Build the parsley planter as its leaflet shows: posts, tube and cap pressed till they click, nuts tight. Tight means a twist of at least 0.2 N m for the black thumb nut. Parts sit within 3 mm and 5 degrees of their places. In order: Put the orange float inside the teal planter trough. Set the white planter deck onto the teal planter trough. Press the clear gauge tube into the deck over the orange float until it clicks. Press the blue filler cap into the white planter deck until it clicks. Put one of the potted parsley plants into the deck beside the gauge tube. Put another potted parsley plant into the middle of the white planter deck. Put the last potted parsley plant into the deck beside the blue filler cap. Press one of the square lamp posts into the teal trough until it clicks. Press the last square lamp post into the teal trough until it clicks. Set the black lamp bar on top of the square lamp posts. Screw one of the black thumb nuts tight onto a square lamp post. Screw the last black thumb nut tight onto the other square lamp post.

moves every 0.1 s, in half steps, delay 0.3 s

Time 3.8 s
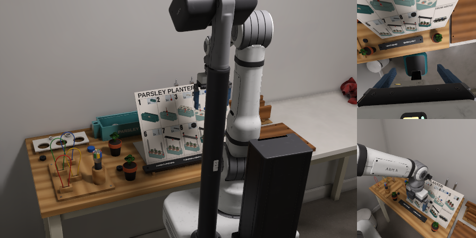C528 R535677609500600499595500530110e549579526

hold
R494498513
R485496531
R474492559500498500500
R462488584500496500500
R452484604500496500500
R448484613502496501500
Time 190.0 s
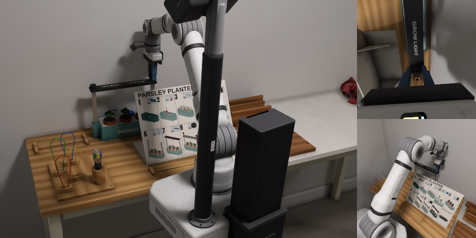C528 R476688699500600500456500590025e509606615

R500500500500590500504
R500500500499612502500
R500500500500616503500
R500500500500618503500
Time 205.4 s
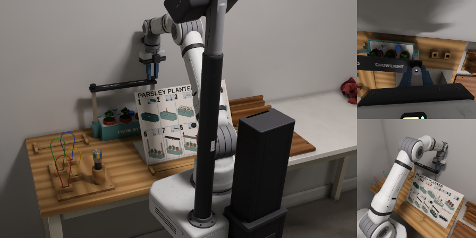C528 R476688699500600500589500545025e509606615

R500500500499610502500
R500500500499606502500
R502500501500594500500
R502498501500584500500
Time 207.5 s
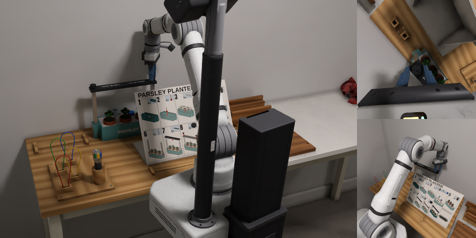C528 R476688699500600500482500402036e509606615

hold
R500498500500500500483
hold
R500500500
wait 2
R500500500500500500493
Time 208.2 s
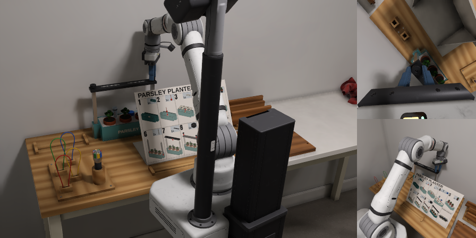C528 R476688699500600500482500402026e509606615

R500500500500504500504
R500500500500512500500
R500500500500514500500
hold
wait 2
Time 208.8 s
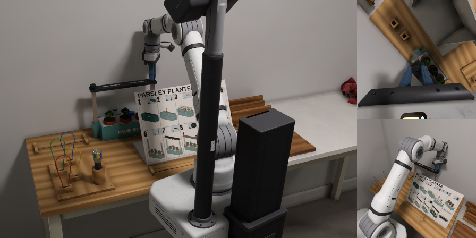C528 R476688699500600500479500402025e509606615

hold
R500500500500502500511
hold
hold
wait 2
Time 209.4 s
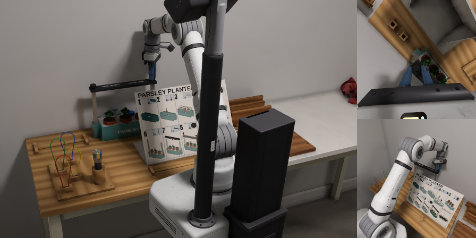C528 R476688699500600500476500403025e509606615

hold
R501490498
R501472498
R504452493
R507436482
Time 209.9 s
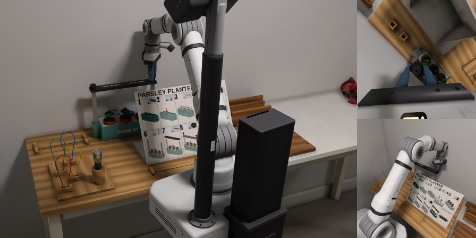C528 R476688699500600500475500403036e509606615

R516432461
R528440431
R532452417
R532460417
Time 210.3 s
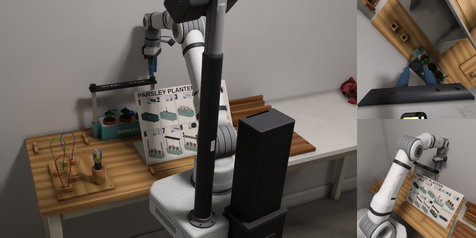C528 R476679698500600500475500403036e510603612

R525470434
R517480453
R509488474
hold
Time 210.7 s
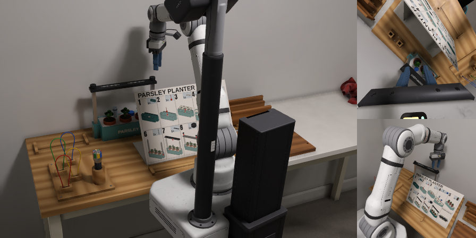C528 R482669683500600500475500403036e517592597

hold
R500500500
hold
hold
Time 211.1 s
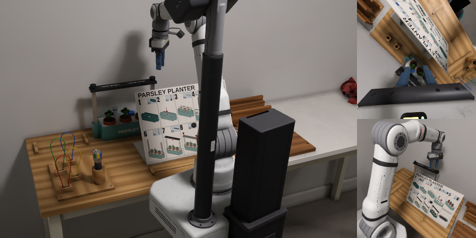C528 R485666676500600500475500403036e519589591

hold
hold
hold
hold
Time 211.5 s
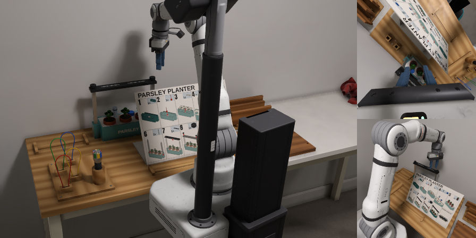C528 R485666676500600500475500403036e519589591

hold
hold
hold
hold
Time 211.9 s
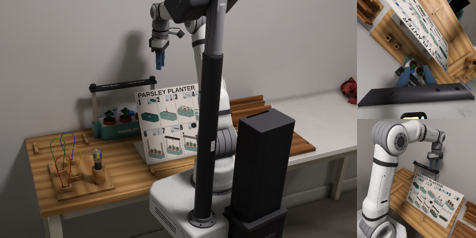C528 R485666676500600500475500403036e519589591

hold
hold
hold
hold
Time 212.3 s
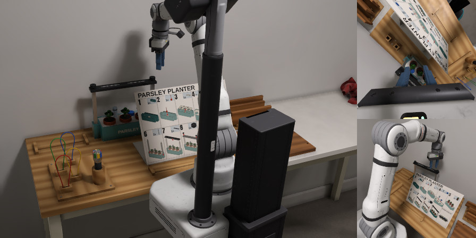C528 R485666676500600500475500403036e519589591

done
